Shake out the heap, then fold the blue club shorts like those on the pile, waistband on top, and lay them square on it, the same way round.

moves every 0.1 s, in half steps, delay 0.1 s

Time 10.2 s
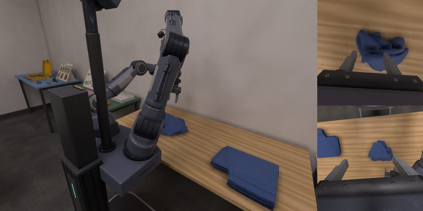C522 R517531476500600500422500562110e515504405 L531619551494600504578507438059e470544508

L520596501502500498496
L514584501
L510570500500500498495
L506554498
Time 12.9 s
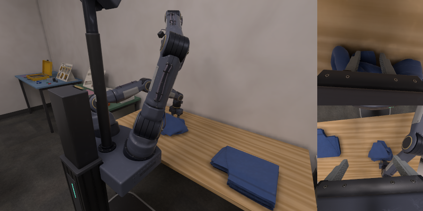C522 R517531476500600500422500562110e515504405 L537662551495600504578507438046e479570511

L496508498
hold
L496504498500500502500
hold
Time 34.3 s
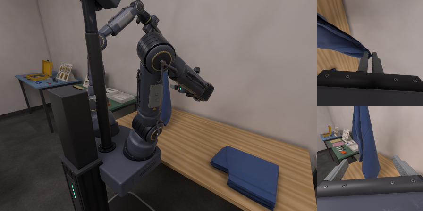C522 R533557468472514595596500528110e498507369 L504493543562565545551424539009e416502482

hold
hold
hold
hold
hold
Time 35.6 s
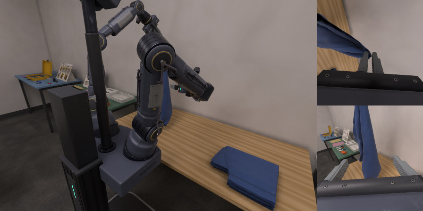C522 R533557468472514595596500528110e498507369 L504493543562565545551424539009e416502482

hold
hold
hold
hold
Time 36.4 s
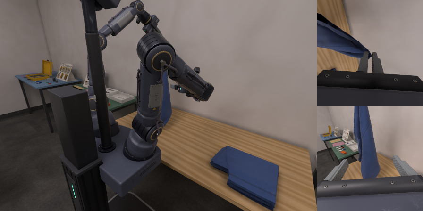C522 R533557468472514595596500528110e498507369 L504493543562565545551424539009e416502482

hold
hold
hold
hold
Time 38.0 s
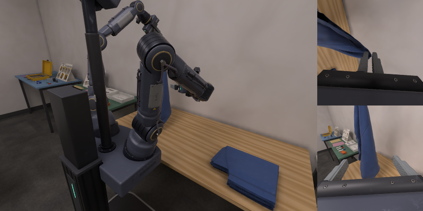C522 R533557468472514595596500528110e498507369 L504493543562565545551424539009e416502482

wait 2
L496496498504502500500
L496498498506506504500
L494498498508508506500
L494498500510510508500
L494498500512514511500
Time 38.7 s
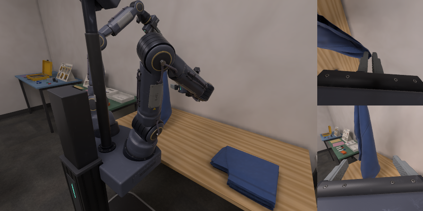C522 R533557468472514595596500528110e498507369 L503493543561565545556424533009e415502482

L494500500513518515500
L494500500517522517500
L492500500519524519500
L492500500519524519500
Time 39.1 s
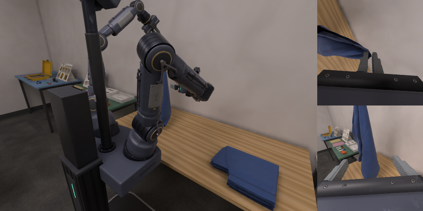C522 R533557468472514595596500528110e498507369 L503494543560567544568428516009e417503483

L492502500519524519500
L492500500519526519500
L492500500519526519500
L492500502519524519500
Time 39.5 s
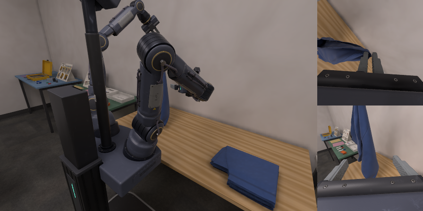C522 R533557468472514595596500528110e498507369 L502494544558569542578438494009e418503485

L492500500519526519500
L492500500519526519500
L492500500519526519500
L490500500517526519500
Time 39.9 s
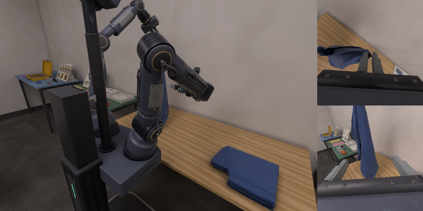C522 R533557468472514595596500528110e498507369 L501495544556572541583452471010e419504486

L492500500517526519500
L492500500519528517500
L492502500519528517500
L490500500517526517500
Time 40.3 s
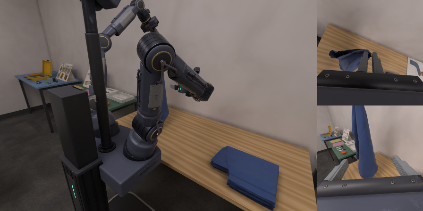C522 R533557468472514595596500528110e498507369 L500495545555574540580468449010e420504487

L492500500517528519500
L492500500517528519500
L492502500517528519500
L492500500517528517500
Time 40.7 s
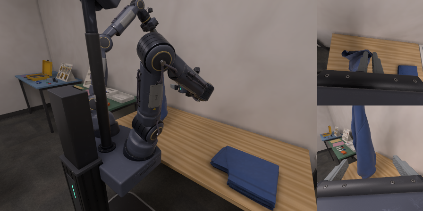C522 R533557468472514595596500528110e498507369 L499496545552576538571486431010e422505488

L492500500517528517500
L492500500517528517500
L492500500515528517500
L492500500515528515500
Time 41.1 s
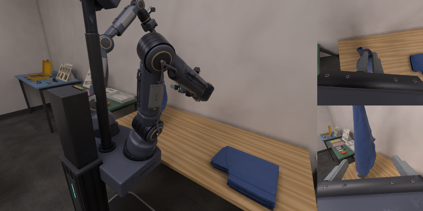C522 R533557468472514595596500528110e498507369 L497497545550578537555504417010e424505489

L492498500517528513500
L490500500519528513500
L492500500519530513500
L494500502519530513500
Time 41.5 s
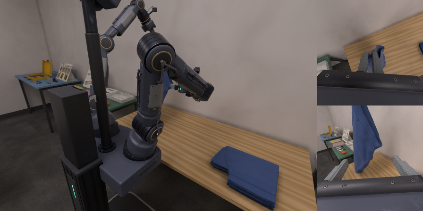C522 R533557468472514595596500528110e498507369 L496497545550579536535520409010e423505490

L494498502519528513500
L492498500519528513500
L492498500517528513500
L492500500517528513500
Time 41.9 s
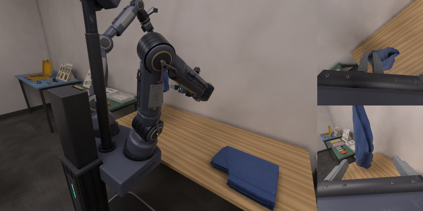C522 R533557468472514595596500528110e498507369 L496498546550579536512535407010e422505490

L494500500519528513500
L492498500519530513500
L492498500519530513500
L492500502517528513500
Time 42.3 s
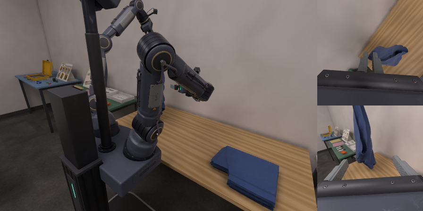C522 R533557468472514595596500528110e498507369 L495498547550579536489547412010e420505490

L492500500517528513500
L492498500519528513500
L492498500519528513500
L492500500519530513500
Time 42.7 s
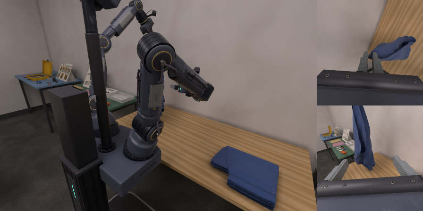C522 R533557468472514595596500528110e498507369 L494498547549579537466556424009e419505491

L492500502517530513500
L492498502517528513500
L494498500517528511500
L494500498519528513500
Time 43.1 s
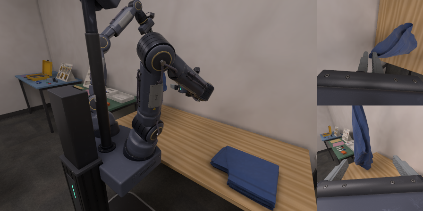C522 R533557468472514595596500528110e498507369 L493499548549579536446560441009e418505491

L492500500519528513500
L494498500517526511500
L494498500514524509500
L494498500512520509500
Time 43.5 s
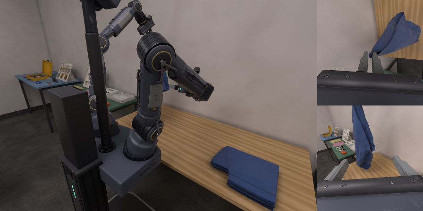C522 R533557468472514595596500528110e498507369 L492499548550579536431561462009e416505491

L494498500510516506500
L496498498508512504500
L496498498506508502500
hold
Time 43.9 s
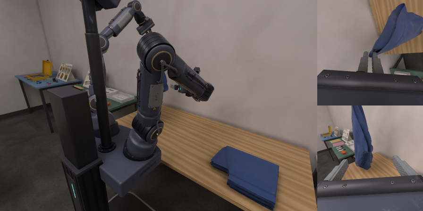C522 R533557468472514595596500528110e498507369 L492500548550579536424560474009e416505492

hold
hold
hold
hold
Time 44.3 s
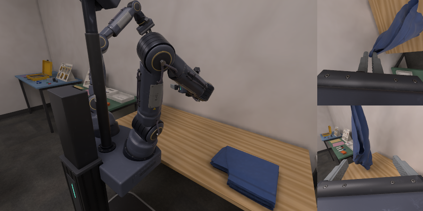C522 R533557468472514595596500528110e498507369 L491500548550579536424560475009e416505492

hold
hold
hold
hold
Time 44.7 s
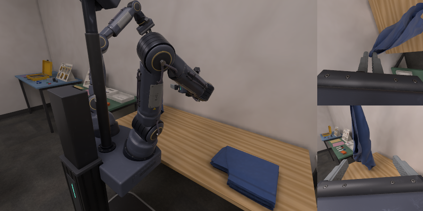C522 R533557468472514595596500528110e498507369 L491500548550579536424560475009e416505492

hold
hold
hold
hold
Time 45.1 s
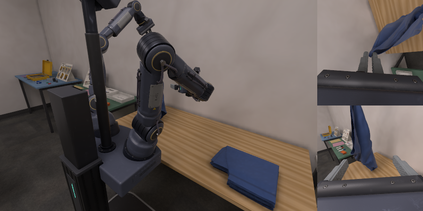C522 R533557468472514595596500528110e498507369 L491500548550579536424560475009e416505492

hold
hold
hold
hold
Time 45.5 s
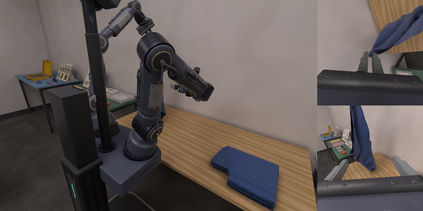C522 R533557468472514595596500528110e498507369 L491500548550579536424560475009e416505492

hold
hold
hold
hold
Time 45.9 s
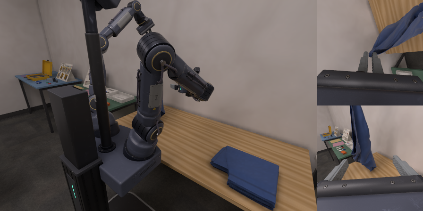C522 R533557468472514595596500528110e498507369 L491500548550579536424560475009e416505492

hold
hold
hold
hold
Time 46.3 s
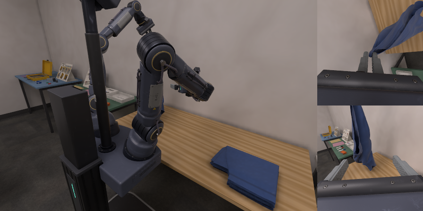C522 R533557468472514595596500528110e498507369 L491500548550579536424560475009e416505492

hold
hold
hold
hold
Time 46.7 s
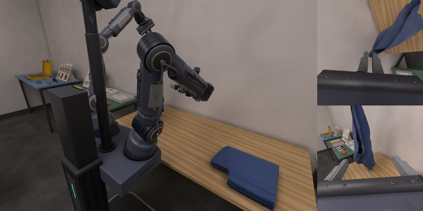C522 R533557468472514595596500528110e498507369 L491500548550579536424560475009e416505492

hold
hold
hold
hold
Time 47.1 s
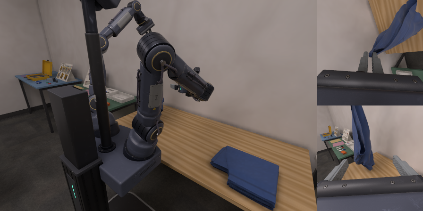C522 R533557468472514595596500528110e498507369 L491500548550579536424560475009e416505492

hold
hold
hold
hold
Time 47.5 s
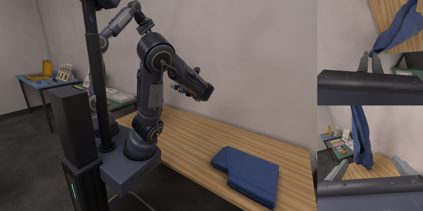C522 R533557468472514595596500528110e498507369 L491500548550579536424560475009e416505492

hold
hold
hold
hold
